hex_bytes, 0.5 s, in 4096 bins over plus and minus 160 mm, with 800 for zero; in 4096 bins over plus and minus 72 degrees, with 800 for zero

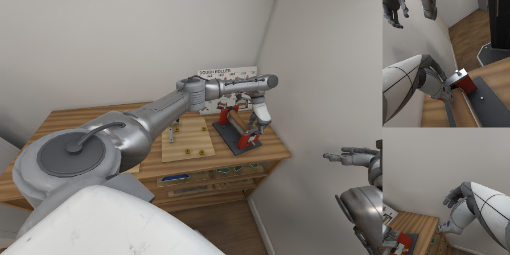R 463 382 239, -11 70 70, 99 1 15, 50, tips 13 18 134, 25 84 135, 6 84 136, -11 84 132. L 322 545 483, -2 100 2, -39 -2 92, 4, tips 17 -37 122, 19 -67 123, 7 -48 68, -11 -47 60. Base. Head 36 47. Camera 689, 0 73 68, 100 0 0

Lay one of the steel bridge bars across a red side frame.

80080080080080080085B8008008008008008008008008008008008007FC801815800800800F1B7E69A88E77A4678901800800800800800800800800800800800
